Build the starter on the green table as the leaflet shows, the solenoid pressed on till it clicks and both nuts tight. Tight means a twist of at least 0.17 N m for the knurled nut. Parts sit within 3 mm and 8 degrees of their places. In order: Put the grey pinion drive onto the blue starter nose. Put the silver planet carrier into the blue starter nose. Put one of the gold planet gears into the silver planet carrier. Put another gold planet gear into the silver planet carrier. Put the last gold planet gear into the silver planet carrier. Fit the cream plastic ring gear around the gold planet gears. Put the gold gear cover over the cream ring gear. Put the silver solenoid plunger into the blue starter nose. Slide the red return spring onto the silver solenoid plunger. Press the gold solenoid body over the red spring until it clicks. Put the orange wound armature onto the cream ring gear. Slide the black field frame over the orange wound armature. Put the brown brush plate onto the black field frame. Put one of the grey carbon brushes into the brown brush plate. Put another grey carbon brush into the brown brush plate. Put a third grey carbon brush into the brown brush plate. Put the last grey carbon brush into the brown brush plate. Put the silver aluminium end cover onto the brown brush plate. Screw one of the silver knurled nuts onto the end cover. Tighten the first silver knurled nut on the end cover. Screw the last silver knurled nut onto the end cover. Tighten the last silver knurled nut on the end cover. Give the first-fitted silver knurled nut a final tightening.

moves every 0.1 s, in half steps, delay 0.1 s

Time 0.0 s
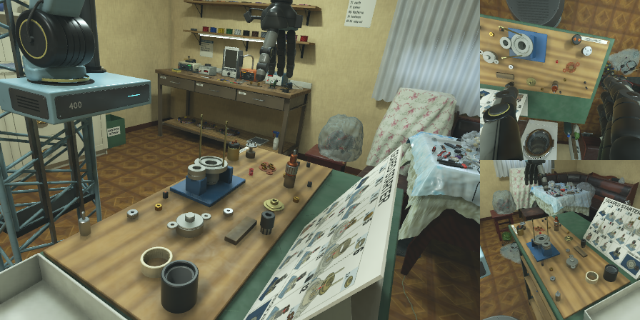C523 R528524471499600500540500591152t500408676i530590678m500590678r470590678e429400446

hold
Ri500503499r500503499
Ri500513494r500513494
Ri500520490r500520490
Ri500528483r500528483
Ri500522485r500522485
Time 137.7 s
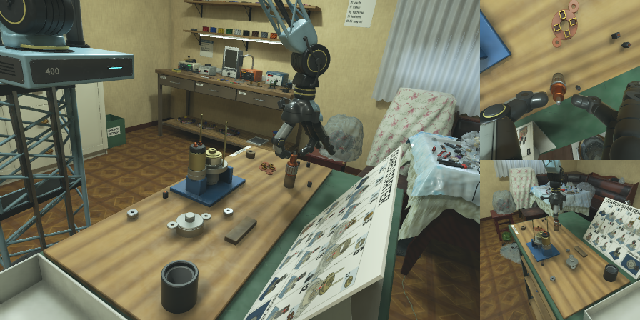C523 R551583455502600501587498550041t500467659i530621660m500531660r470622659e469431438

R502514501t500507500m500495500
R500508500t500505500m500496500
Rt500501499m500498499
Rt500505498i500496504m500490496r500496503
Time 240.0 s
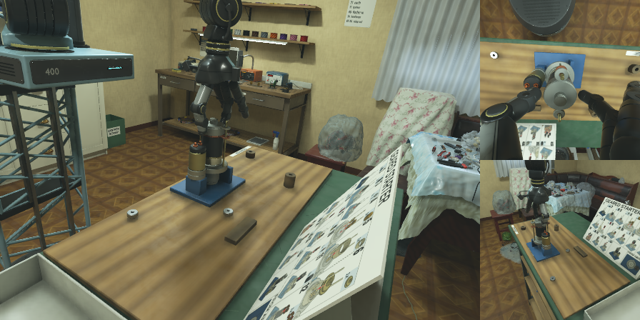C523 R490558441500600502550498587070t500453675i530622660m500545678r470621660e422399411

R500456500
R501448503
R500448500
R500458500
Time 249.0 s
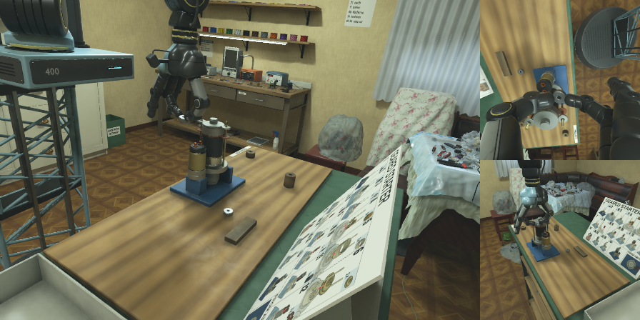C523 R472552433500600500422500562016t500478658i530596676m500518661r470595676e402398396

R539476556500470500500e530514497
R523498535501480498500e528516491
R515510518501486498500e524516491
R505512508e516512493
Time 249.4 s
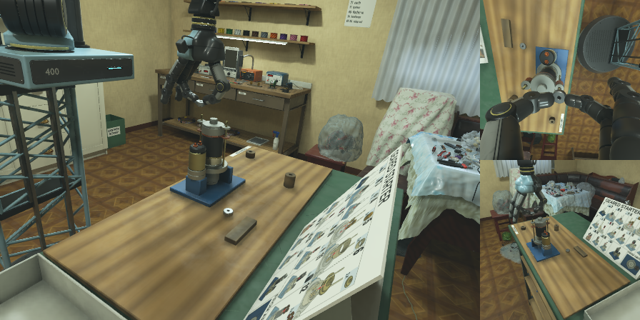C523 R480546445500600499411500545016t500478658i530596676m500518661r470595676e408400397

R501510503502496501500e508508495
Re501502498
hold
hold
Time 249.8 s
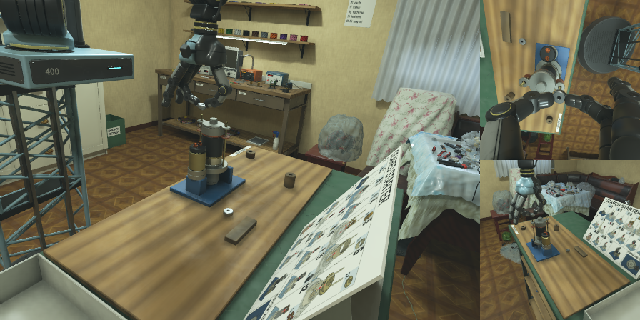C523 R481548446499600500409499541016t500478658i530596676m500518661r470595676e410402396

hold
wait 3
R500516500
R499530502
R501532503
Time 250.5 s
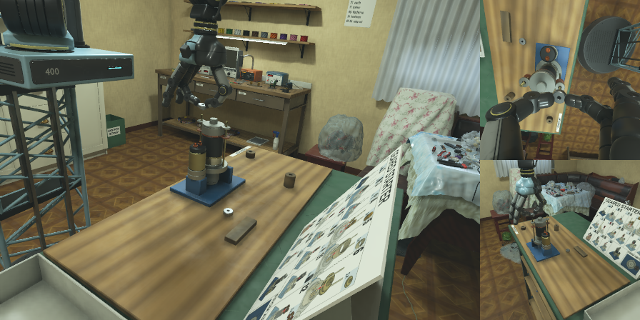C523 R480550446499600500409499541016t500478658i530596676m500518661r470595676e412403396

R499524502
R498518499
R500512500
hold
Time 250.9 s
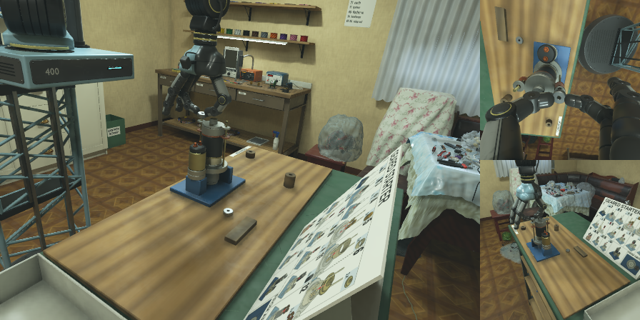C523 R481554446499600500409499541016t500478658i530596676m500518661r470595676e415404396

hold
hold
R498502499500540500500
R498502499500580500500
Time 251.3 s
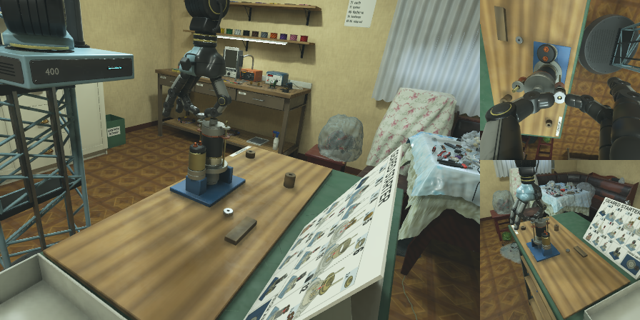C523 R481554446500600500409500541016t500479658i530596676m500518661r470595676e415404396

R500502500500602500500e506466555
R500502500500604500500
R500502500500604500500
R500502500500604500500
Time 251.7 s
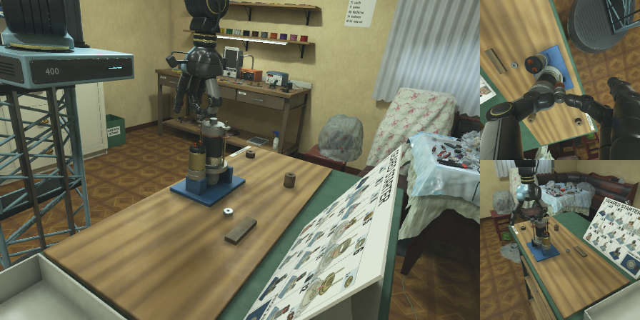C523 R481555446500600500459500591016t500479658i530596676m500518661r470595676e416396409

R500502500500606500500
R500502500500606500500
R500500500500608500500
R500500500501610498500e504484547
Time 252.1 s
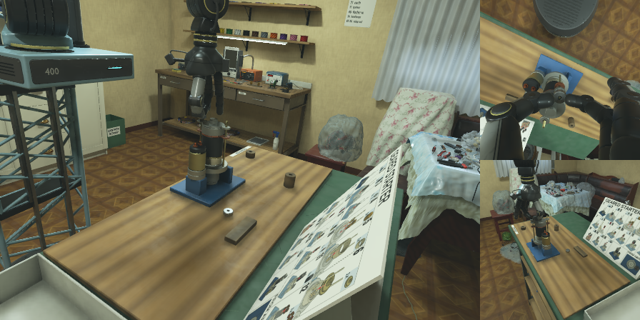C523 R481555446500600500523500597016t500479658i530596676m500518661r470595676e418392419

R500502500501610498500
R500502500501610498500
R500500500500610500500
R500500500500612500500
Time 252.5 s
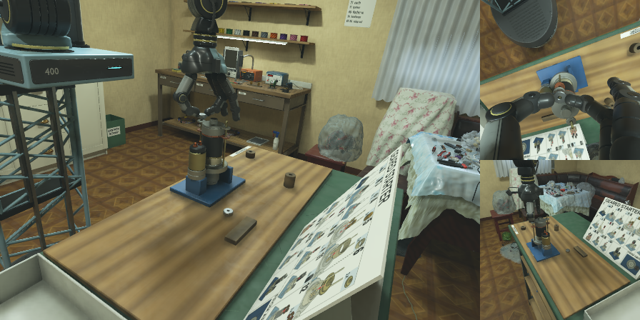C523 R481555446500600500585500553016t500479658i530596676m500518661r470595676e419389429

R500500500500612500500
R500500500501610498500
R500500500501610498500
R500500500500610500500
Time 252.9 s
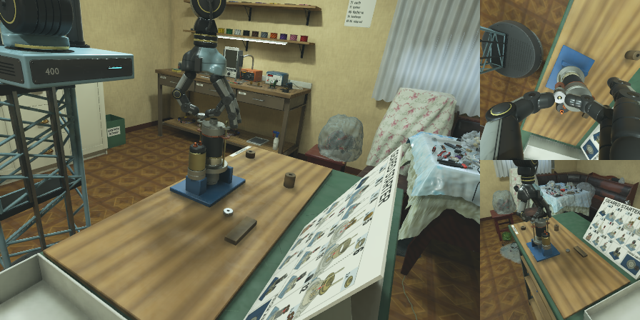C523 R481555446500600500597500476016t500479658i530596676m500518661r470595676e420387439

R500500500500610500500
R500500500500610500500
R500500500500610500500e505498534
R500500500500610500500
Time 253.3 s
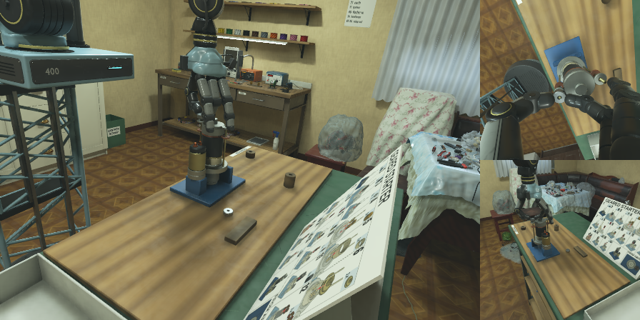C523 R481555446500600500551500414016t500479658i530596676m500518661r470595676e421386447

R500500500500610500500
R500500500500610500500
R500500500500610500500
R500500500498598499500
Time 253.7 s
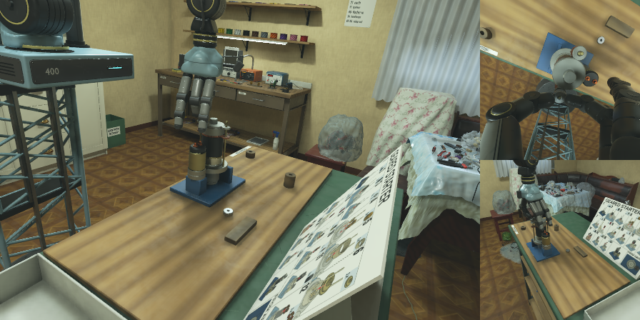C523 R481555446499600501474501403016t500479658i530596676m500518661r470595676e422386454

R500500500498558499500
hold
hold
Rt500504497m500493496r500499501
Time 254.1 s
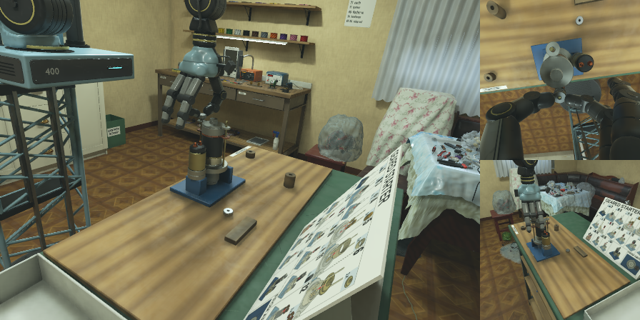C523 R481555446500600500434500425016t500479658i530596676m500518661r470595676e423386460

Rt500502499m500497499
Rt500499500m500500501r500500499
R500502500500492500500m500501500r500500499
R501502498500456500500t500499500
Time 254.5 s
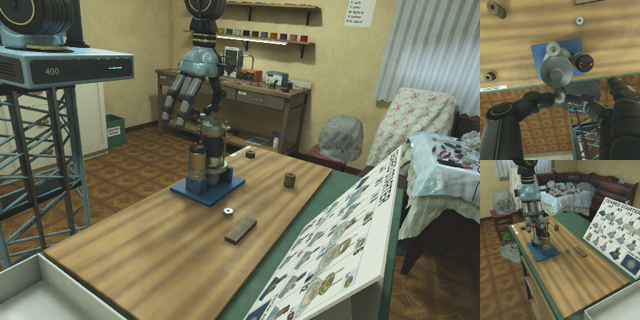C523 R481555446500600500435500424016t500479658i530596676m500518661r470594676e423386460

R501502498500416500500t500498500m500502500r500501500
R502500497499394502500t500497500m500503500
R501500498499390502500t500497500m500503500e496502456
R502500501500390500500t500497500m500502500
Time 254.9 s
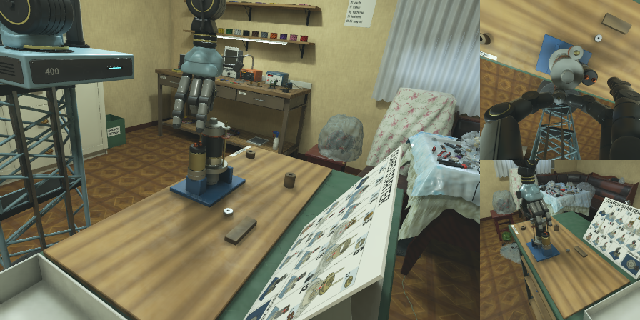C523 R481555446500600499498499400022t500476658i530595676m500521661r470595675e422386453

R502500501500390500500t500499500i500513493r500513494
R502500501500388500500t500501500i500517490m500500499r500517491
R502500501500390500500i500516490r500517490
R500502500502390501500i500515490r500516489
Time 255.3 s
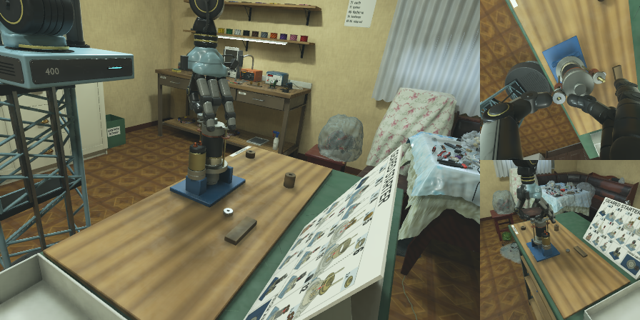C523 R481555446500600499563499422023t500475658i530608670m500522660r470608669e421386447

R500502500501390503500i500513490r500513490
R500500500499390502500i500510492
R499500502500390500500e492508451
R499500502500390500500r500505496
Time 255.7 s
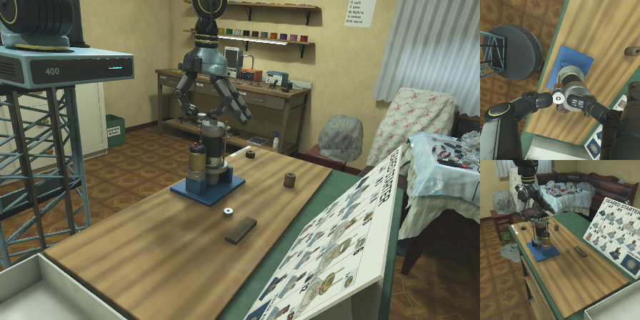C523 R481555446500600499600500490023t500476658i530622659m500522660r470620661e421387439

R500502500500390500500r500505496
R500500500500390500500
R499500502500390500500i500501499r500501499
R500502500500392500500
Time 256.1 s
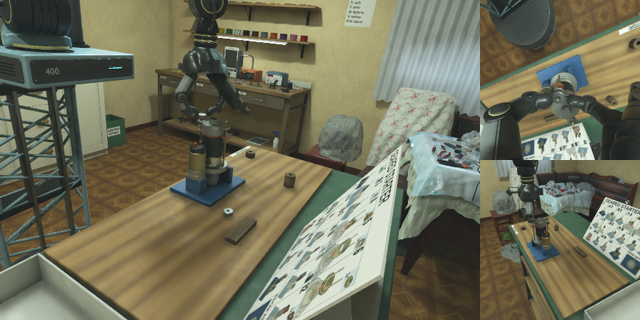C523 R481555447500600500577500564023t500476658i530623658m500522660r470624658e419389429

R500502500499394502500e494522440
R497500501499394502500r500502498
R498500499500394500500
R498502499502396501500
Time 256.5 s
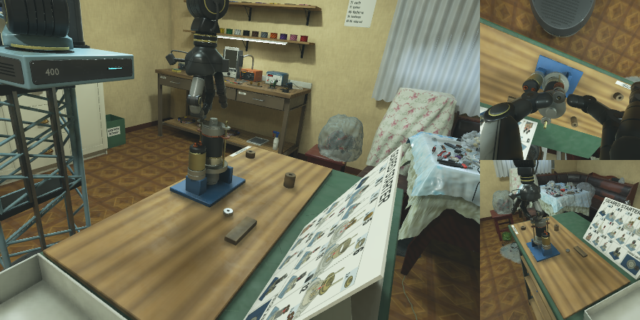C523 R481555447500600500510500600023t500476658i530624657m500522660r470623659e417393418

R498502499500398500500r500503497
R498500499500398500500
R498500499500400500500
R498500499499400502500e496538437
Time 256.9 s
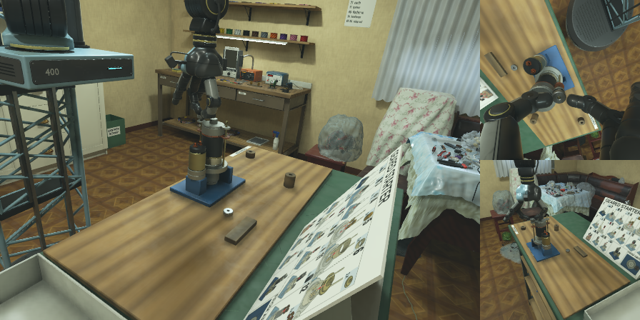C523 R481555447500600500440500580023t500476658i530624657m500522660r470622659e416398406

R498502499500412500500
R500502500500448500500
hold
hold
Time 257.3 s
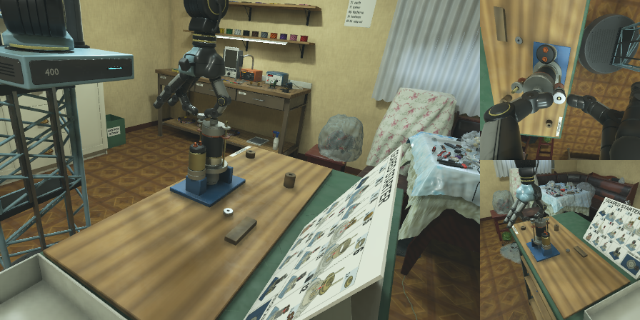C523 R480555446500600500409500541022t500476658i530624657m500522660r470622659e415405395

hold
Rt500502500m500498500r500502498
R500500500500500500500t500504500m500495500
Rt500504500
